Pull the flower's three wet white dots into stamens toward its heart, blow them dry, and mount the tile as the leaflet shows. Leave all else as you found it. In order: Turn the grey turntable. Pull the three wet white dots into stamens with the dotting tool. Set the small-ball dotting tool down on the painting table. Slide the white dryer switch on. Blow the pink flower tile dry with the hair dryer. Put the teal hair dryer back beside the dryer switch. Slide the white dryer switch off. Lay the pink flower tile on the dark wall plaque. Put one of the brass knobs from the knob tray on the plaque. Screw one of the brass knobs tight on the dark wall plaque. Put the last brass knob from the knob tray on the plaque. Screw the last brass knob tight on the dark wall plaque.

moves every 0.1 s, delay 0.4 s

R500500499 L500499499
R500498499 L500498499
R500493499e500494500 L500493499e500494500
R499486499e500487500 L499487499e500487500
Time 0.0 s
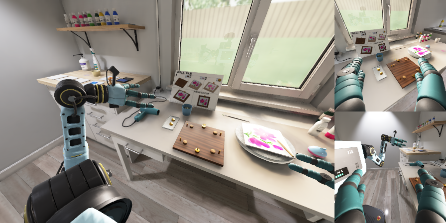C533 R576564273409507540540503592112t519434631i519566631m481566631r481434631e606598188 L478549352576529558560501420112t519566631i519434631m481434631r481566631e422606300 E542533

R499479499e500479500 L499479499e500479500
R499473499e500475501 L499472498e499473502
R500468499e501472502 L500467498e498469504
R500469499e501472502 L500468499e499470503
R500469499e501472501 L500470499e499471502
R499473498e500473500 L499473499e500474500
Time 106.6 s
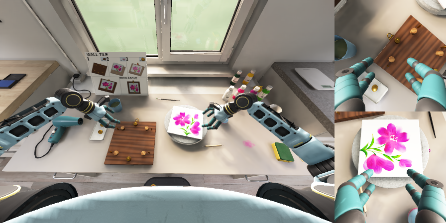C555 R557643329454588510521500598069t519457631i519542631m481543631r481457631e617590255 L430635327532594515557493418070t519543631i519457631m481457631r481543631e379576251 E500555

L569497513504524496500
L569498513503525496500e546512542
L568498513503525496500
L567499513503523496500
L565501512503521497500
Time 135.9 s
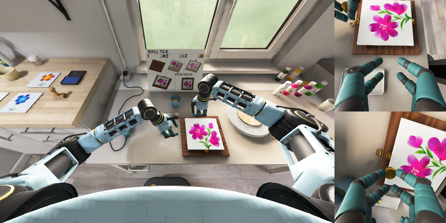C555 R544636341500600500525500403019t519483631i519518631m481508628r481492628e596575285 L510638315552585498499499400030t519523631i519477631m481477631r481523631e417600274 E500555

L506520499
L502514499
Rt500504499i500492498r500499501 L500511499
Rm500501500r500498501
Ri500493498 L499506499
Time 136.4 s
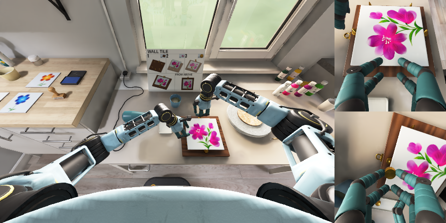C555 R548634341500600500527500404019t519483631i519518631m481509628r481491628e599573284 L527647317556583499500499400030t519523631i519477631m481477631r481523631e433602275 E500555

Rt500503499m500502501r500498501 Lm500500501
Ri500494498 Lm500500501
hold
Rm500501500r500499500
Lm500499501
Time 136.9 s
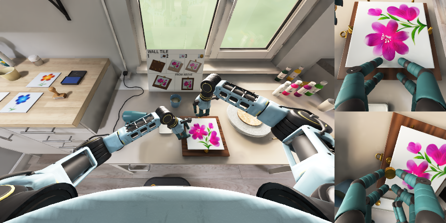C555 R547636342500600500526500404019t519483631i519518631m481510629r481489629e597575285 L526652318556583500500500400030t519523631i519477631m481477630r481523631e432604276 E500555

Rr500499500
R499500500
Rt500504499i500493498m500499500r500501500
Rr500502499
R499499500t500505498i500492497m500498499
hold
Rt500504499i500493498m500500499 Lm500498502
Rt500505499i500492498m500499500
R501504500t500506498i500490496m500498499r500502499
R504511501t500507498i500489496m500497499r500503499
R507519501t500506498i500490497m500498500r500502500
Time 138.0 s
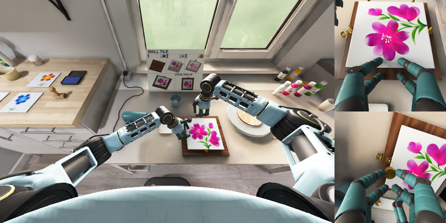C555 R546636343500600500526500404019t519483631i519518631m481510629r481489629e597575286 L526652319556583500500500400030t519523631i519477631m481477631r481523631e432604276 E500555

R508524501 Lm500497501
R506524500i500491497m500501500r500499500
R503521500t500504499i500492498m500502501r500498501
R501515500i500493498m500503501
Rr500498501
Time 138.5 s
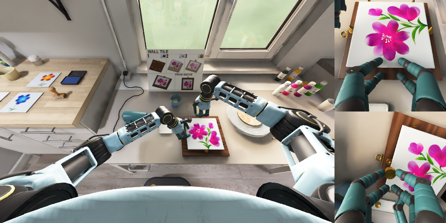C555 R547638343500600500526500404019t519483631i519518631m481508628r481491628e597576285 L526652319556583500500500400030t519523631i519477631m481478631r481523631e432604276 E500555

R500503500t500503499i500493498r500498501 Lm500496502
Ri500494498m500502500
Rr500498500
Rr500499500 Lm500496501
Rt500504499i500492498m500499500r500501500
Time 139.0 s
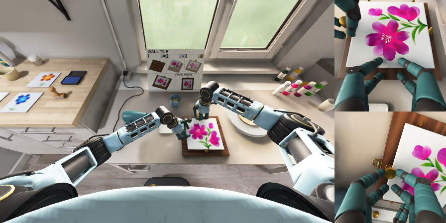C555 R549647343500600500526500404019t519483631i519518631m481510629r481490629e596578284 L526652319556583500500500400030t519523631i519477631m481478631r481523631e432604276 E500555

R499501500t500505498i500491497m500497499r500502499
R499502500t500506498r500503499 Lm500496501
R499503500
R500504500t500505499m500499500
R500504500
R500504500 Lm500496502
Ri500492498m500501501r500499501
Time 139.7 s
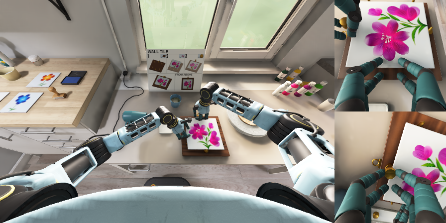C555 R549647343500600500526500404019t519483631i519518631m481510629r481489629e595579284 L526652319556583500500500400030t519523631i519477631m481477631r481523631e432604276 E500555

Rt500504499i500493498m500502501r500498501 Lm500495502
R499500499t500503499i500495498m500503501r500497501
Ri500496499m500503501r500497501
Rt500502499m500503501r500497501
Rt500503499
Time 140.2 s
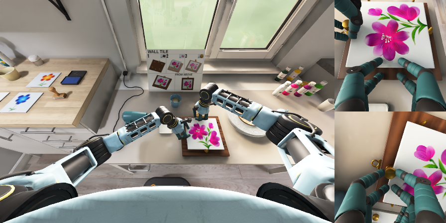C555 R549649343500600500526500404019t519482631i519518631m481509629r481490629e595579284 L526652319556583500500500400030t519523631i519477631m481477631r481523631e432604276 E500555

R499500500500505500500t500507498i500491497m500496498r500504498
R499500502500514500500t500510497i500485495m500490496r500510496
R499500505500531500500t500512496i500483494m500488495r500512495
R499500508500549500500t500512495i500483493e493503503
R500499510500562500500t500511496i500484494r500505498e492504503
R503499510500569500500i500485494m500496498r500504498e493504502 Lm500494502
R505499510501572500500t500509497
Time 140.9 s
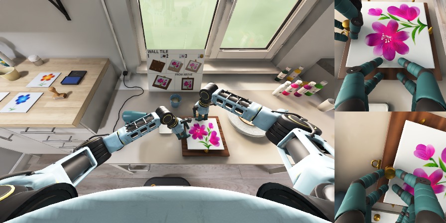C555 R549649344500600500521500402018t519483631i519517631m481509628r481490629e595579284 L526652319556583500500500400030t519523631i519477631m481477631r481523631e432604276 E500555

R507499509501573500500i500485495m500497499r500503499
R508499507501573500500
R510499505500572500500 Lr500500501
R511499503500572500500i500486495m500497499r500503499
R511500500500572499500t500509497m500498499r500502499 Lm500494501
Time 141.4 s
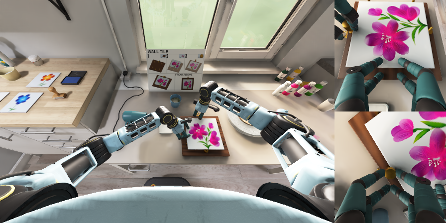C555 R549649347500600500442500419018t519483631i519517631m481506627r481493628e592581285 L526652319556583500500500400030t519523631i519477631m481477631r481523631e432604276 E500555

R510500498500565499500t500508497i500487495
R508499497500553499500
R505500498500535500500r500501499
R503499499500519500500m500499499
Rm500498499r500502499e502498501
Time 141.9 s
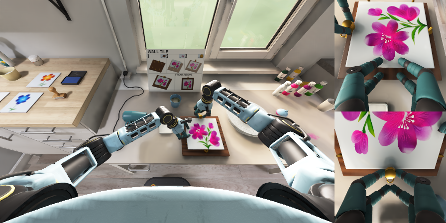C555 R553649349499600500400499510018t519483631i519517631m481506628r481493628e592585283 L526652319556583500500500400030t519523631i519477631m481477631r481523631e432604276 E500555

Lr500501501
Rt500509497i500486495m500497499r500503499
Lr500502501
R501499500500501500500
R501499499500509500500
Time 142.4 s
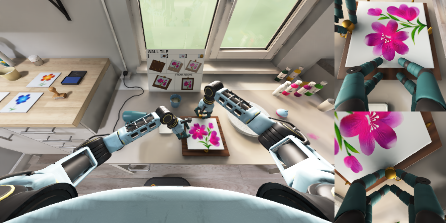C555 R556649348500600500418500557018t519483631i519517631m481506628r481493628e592587281 L526652319556583500500500400030t519523631i519477631m481477631r481522631e432604276 E500555

R503499498500521500500 Lm500495502
R505499496500540500500 Lr500502500
R506500493500557500500
R506500491500569500500 Lr500502500
R504500489500574500500
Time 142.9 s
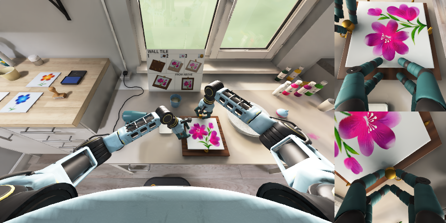C555 R556649348500600500421500562018t519483631i519517631m481506628r481493628e593586282 L526652318556583499500499400030t519523631i519477631m481477631r481522631e432604276 E500555

R502499488499575500500
R499499488499575500500e498512489
R496499488500576500500e496512490
R494499489500576500500
R492499491500576500500 Lm500493502
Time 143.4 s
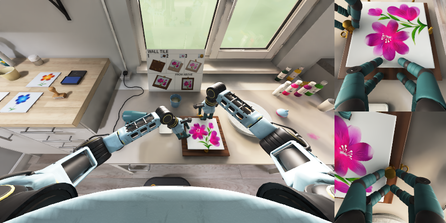C555 R558649345500600501495499600018t519483631i519517631m481506628r481493628e594590278 L526652319556583500500500400030t519523631i519477631m481477631r481523631e432604276 E500555

R490500493500575500500t500508497i501487495m500498499r500502499
R489500495500575500500 Lr500501501
R489499498500573500500
R490499500500561500500
R493499501500546500500t500510497i501487495m500497499r500503499 Lm500493502
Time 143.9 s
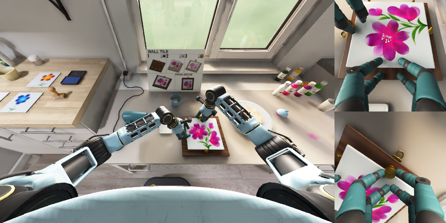C555 R555649341500600500586500550018t519483631i519517631m481506628r481493628e591595273 L526652318556583500500500400030t519523631i519477631m481478631r481523631e432604275 E500555

R496500500500527500500
R498499500
hold
Lm500492502
hold
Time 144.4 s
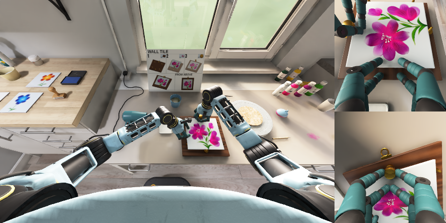C555 R552649340500600500593500464018t519483631i519517631m481506628r481493628e583602271 L526652318556583500500500400030t519523631i519477631m481477631r481523631e432604276 E500555

Rt500509497i501488496m500498499r500502499
R500499499500497500500t500504499i500494499m500499500r500501500
R500499499500493500500t500499500i500499500m500499500r500501500e505496502
R503499498500478500500t500498500i500502500m500502500r500498500
R506498498500458500500t500496500i500504500m500504500r500496500
R509498498500441500500t500491499i500508499m500513501r500487501
R511499500500432500500i500508499m500515502r500486502 Lr500502501
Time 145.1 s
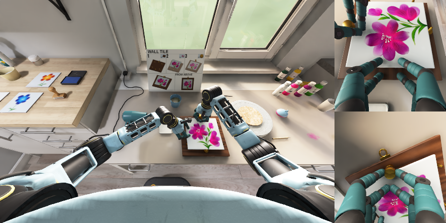C555 R551649341500600500591500459018t519483631i519517631m481506628r481493628e582602271 L526652318556583500500500400030t519523631i519477631m481477631r481523631e432604276 E500555

R511499502500429500500t500497500i500504500m500513502r500488502
R511500504500428500500i500501500m500508502r500493502
R510499507500428500500m500505501r500496501
R508500509500428500500
R506500510500428500500r500498500
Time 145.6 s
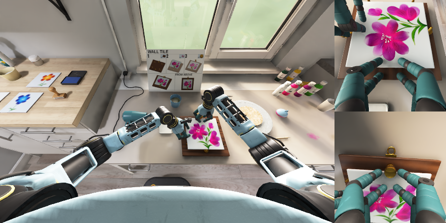C555 R554649340500600500599500516034t519474631i519524631m481516629r481483629e588599272 L526652319556583500500500400030t519523631i519477631m481477631r481523631e432604276 E500555

R503500511499428500500
R500499512499427500500e502484514 Lr500503501
R498499512500427500500
R496499511500428501500
R494499510500428501500
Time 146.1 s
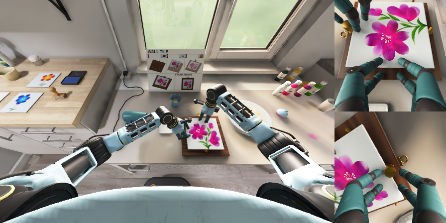C555 R558649343500600500536500593035t519474631i519526631m481525631r481476631e593592275 L526652319556583500500500400030t519523631i519477631m481477631r481523631e432604276 E500555

R491499508500428500500
R489499506500428500500
R488500504500428500500
R488500502500428500500
R488500499500427500500
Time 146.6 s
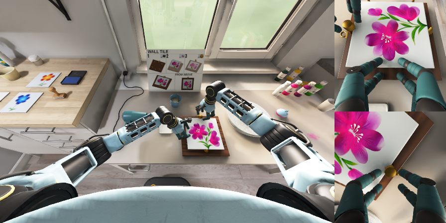C555 R557648348500600500437500578035t519474631i519526631m481525631r481475631e593587281 L526652319556583500500500400030t519523631i519477631m481477631r481523631e432604276 E500555

R489500496500427500500
R489499494500428500500
R491500493500428500500e504491503
R493500491500428500500
R496500489500428500500
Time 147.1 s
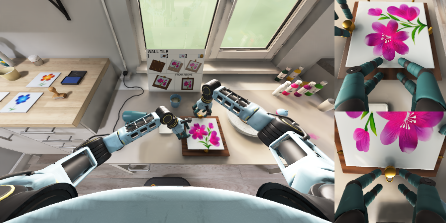C555 R552649349500600500401500485035t519474631i519526631m481525631r481474631e591584284 L526652319556583500500500400030t519523631i519477631m481477631r481523631e432604276 E500555

R498501489500436500500 Lr500504501
R499501491499449500500
R500501494499467500500
hold
R499499499500494500500 Lm500492502
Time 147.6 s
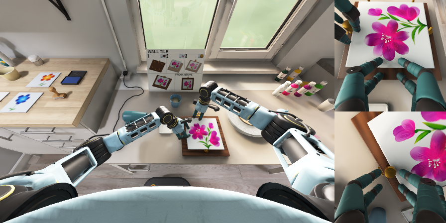C555 R549648346500600500464500407035t519474631i519526631m481525631r481474631e593580285 L526652319556583500500500400030t519523631i519477631m481477631r481523631e432604276 E500555

hold
hold
R500500500
hold
hold
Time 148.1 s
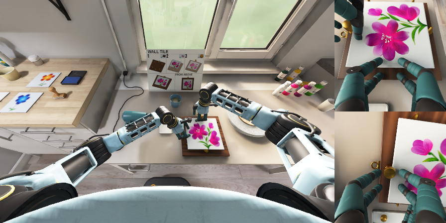C555 R549649344500600500511500401035t519474631i519526631m481525631r481474631e595579285 L526652319556583500500500400030t519523631i519477631m481477631r481523631e432604276 E500555

hold
R500501500 Lm500491502
hold
Lm500491501
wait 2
Rt500511500i500489500m500489500r500511500
Rt500503499i500495499m500496499r500505499 Lm500492502r500505501
Rt500504500i500496500m500497500r500503500
Rt500505500i500495500m500496500r500505500
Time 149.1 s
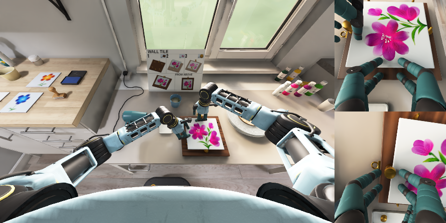C555 R549649344500600500512500401035t519474631i519526631m481525631r481474631e594579285 L526652318556583500500500400030t519523631i519477631m481477631r481523631e432604276 E500555

Rt500504500i500496500m500497500r500504500
Rt499500500i500498500m500496500r500504500
Rt500503499i500496499
Rt500508497i500490496m500493497r500507497
Rt500512496i500484494m500488495r500513495
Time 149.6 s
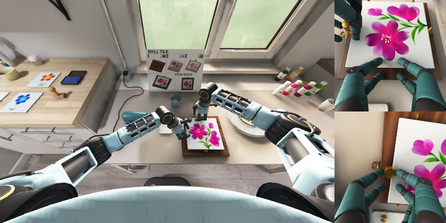C555 R549649344500600500512500401022t519481631i519519631m481519631r481481631e594579285 L526652319556583500500500400030t519523631i519477631m481477631r481523631e432604276 E500555

Rt500512495i500483493m500487494r500513494
R500500500500505500500t500512496i500483493m500491496r500509496 Lm500492503
R500499502500514500500m500495498
R500499504500530500500m500496499
R500499507500548500500
